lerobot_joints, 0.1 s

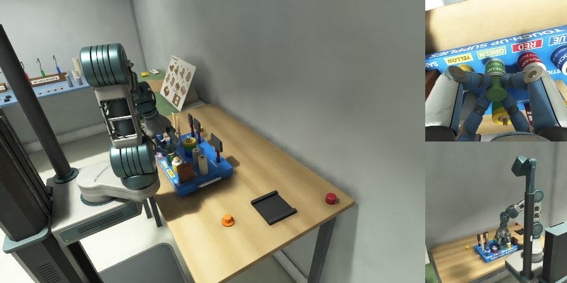R joints 45 -118 -7 138 19 44 25, 334 98 115, 24 -2 -97, 81 56 18, 25, tips 0 -22 154, 22 0 155, 0 22 156, -23 0 156. Torso joints 572. Base. Camera 132 -776 676, 35 77 -53, 88 -46 -8
{"j1.pos": 44.8, "j2.pos": -117.5, "j3.pos": -7.2, "j4.pos": 138.4, "j5.pos": 19.0, "j6.pos": 44.3, "j7.pos": 24.7, "grip.pos": 16, "thumb_x.pos": 0.0, "thumb_y.pos": -22.0, "thumb_z.pos": 154.2, "index_x.pos": 21.7, "index_y.pos": 0.0, "index_z.pos": 155.2, "middle_x.pos": 0.0, "middle_y.pos": 22.5, "middle_z.pos": 155.6, "ring_x.pos": -22.6, "ring_y.pos": 0.0, "ring_z.pos": 155.9, "t1.pos": 572.2, "forward.pos": 0.0, "left.pos": 0.0, "turn_left.pos": 0.0}

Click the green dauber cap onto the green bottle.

{"j1.pos": 44.8, "j2.pos": -117.6, "j3.pos": -6.9, "j4.pos": 138.7, "j5.pos": 19.1, "j6.pos": 43.7, "j7.pos": 25.0, "grip.pos": 6, "thumb_x.pos": 0.0, "thumb_y.pos": -3.0, "thumb_z.pos": 144.7, "index_x.pos": -8.8, "index_y.pos": 0.0, "index_z.pos": 135.7, "middle_x.pos": 0.0, "middle_y.pos": -8.0, "middle_z.pos": 136.1, "ring_x.pos": 8.9, "ring_y.pos": 0.0, "ring_z.pos": 135.9, "t1.pos": 572.4, "forward.pos": 0.0, "left.pos": 0.0, "turn_left.pos": 0.0}
